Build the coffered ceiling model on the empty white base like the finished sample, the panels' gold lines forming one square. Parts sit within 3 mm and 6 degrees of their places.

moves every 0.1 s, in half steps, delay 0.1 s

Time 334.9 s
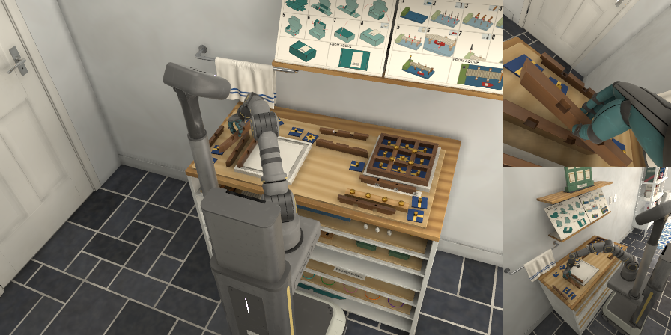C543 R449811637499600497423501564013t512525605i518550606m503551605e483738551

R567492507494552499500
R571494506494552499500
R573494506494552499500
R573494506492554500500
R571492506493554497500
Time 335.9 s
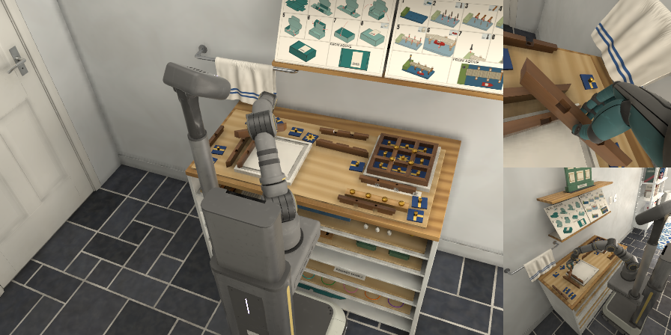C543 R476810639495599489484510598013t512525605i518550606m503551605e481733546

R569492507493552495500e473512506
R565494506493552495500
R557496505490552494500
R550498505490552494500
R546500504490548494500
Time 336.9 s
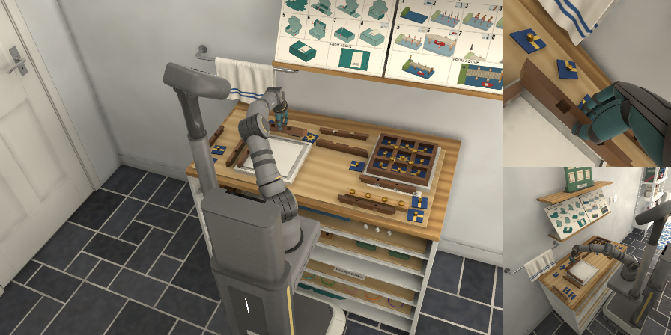C543 R497811641492598483541519589013t512525605i518550606m503551605e474740551

hold
hold
hold
R502510498496500501500
R501520496495502503500
R499528494
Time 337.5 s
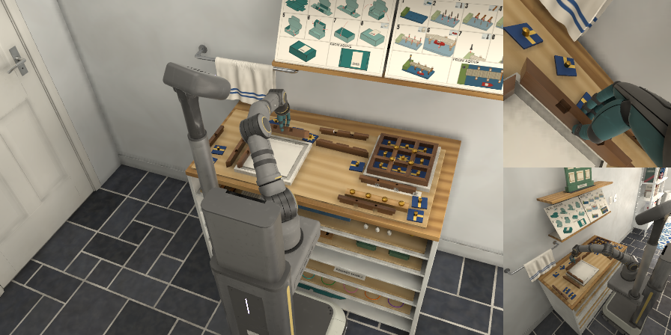C543 R498813641492598483542519589013t512525605i518550606m503551605e475741552

R499528494
R499526494
R499524494
R499520494
R499516496
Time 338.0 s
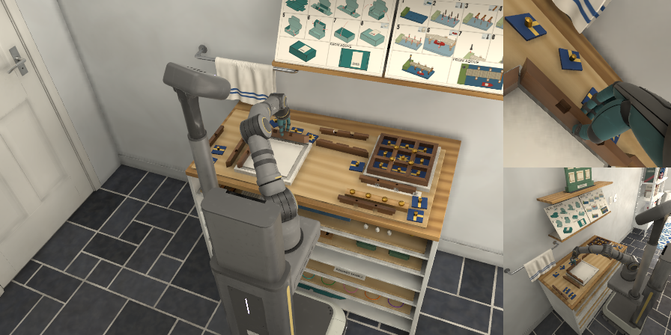C543 R498819640490598480542522588013t512525605i518550606m503551605e475742553

R502512498
R502510498
R502506500
R502504502
R503502503
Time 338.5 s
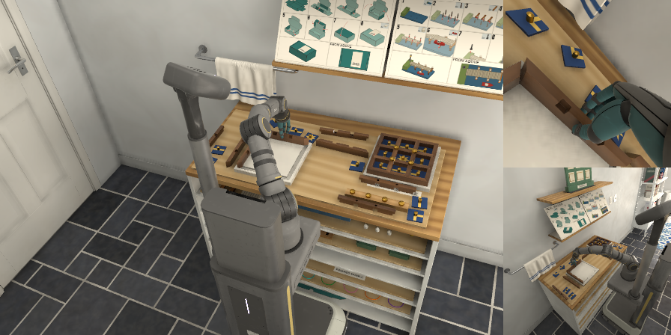C543 R497821640490598480542522588013t512525605i518550606m503551605e475743553

hold
R502502498509500496500
R499504494521500491500
R498504490524500488500
R498504490524500488500
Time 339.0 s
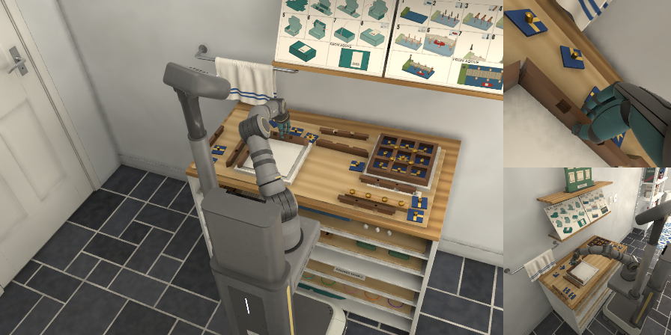C543 R497822640493599486543516589014t512524605i518550606m503551605e474742553

R498504492521500491500
R498504492517498492500
R499502494511500495500
R501500496507500496500
hold
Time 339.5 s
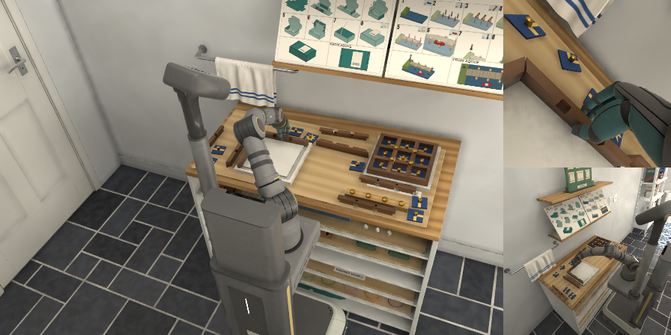C543 R497823639498600498543502590013t512524605i518550606m503551605e470739548

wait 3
R500500500
Rt500503499i500498499
Rt500501500i500499500m500499500
R502498500t500499500i500501500m500501500
Rt500499500i500502500m500502500
Rt500498500i500502500m500503500
Rt500497500i500503500m500503500
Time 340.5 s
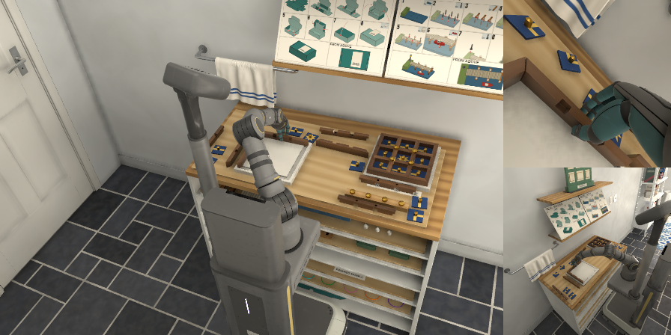C543 R497823639499600499543501590016t512523605i518551606m503552605e469739548

R502496500t500495500i500506500m500506500
R502480500t500498500i500506500m500504500
R506462499t501500500m500503500
R525450492i500501500
R549450483t501500500i500501500m500502500
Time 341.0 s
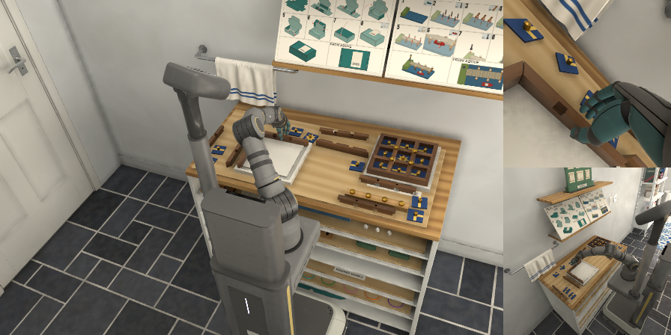C543 R497820639499600499543501590026t512520605i518558606m503558605e470738547

R584464473500502500500
R608482463t500499500
R627494456
R633500455500502500500
R635502455500504500500
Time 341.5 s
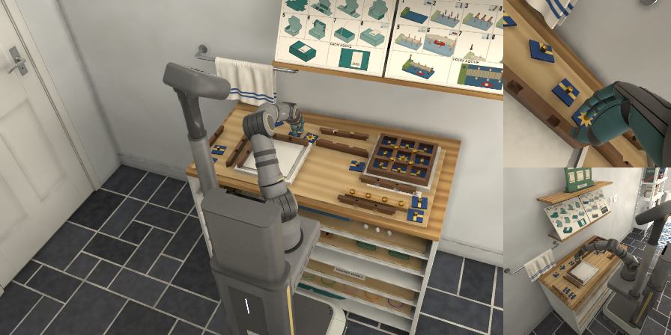C543 R512815634499600499544501590027t513520605i518559606m503559605e478732544

R635502453
R635502453502504498500
R635502453e573496489
R631504455
R622506458500504500500
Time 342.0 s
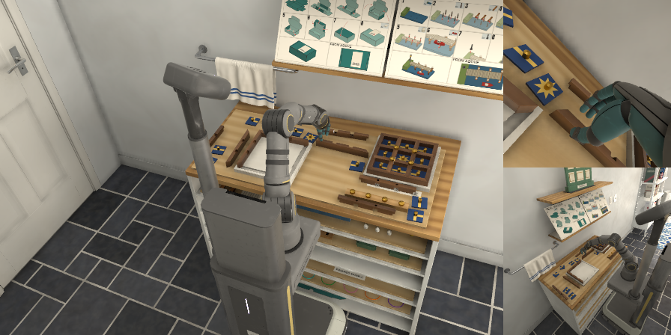C543 R541815624500600500546500589027t513519605i518559606m503559605e494729542

R599512465
R572518475
R544516486
hold
hold
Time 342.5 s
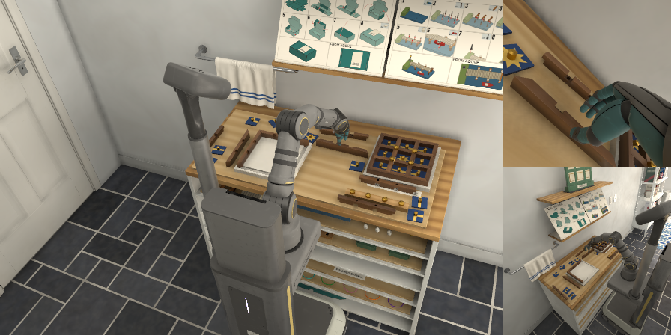C543 R557818618500600499547501588027t513519605i518559606m503559605e505731541

R502500500
hold
hold
hold
hold
R498500500
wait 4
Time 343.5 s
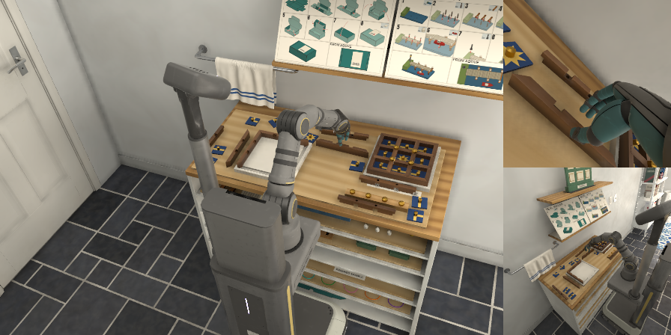C543 R557818618500600500547500588027t513519605i518559606m503559605e506731541

R502514502502498500500
R502528502t500504500i500495500m500497500
R502542502t500506500i500493500m500494500
R502544502t500506500i500493500
R502532500t500505500i500493500m500494500
R502518500t500505500i500493500m500494500
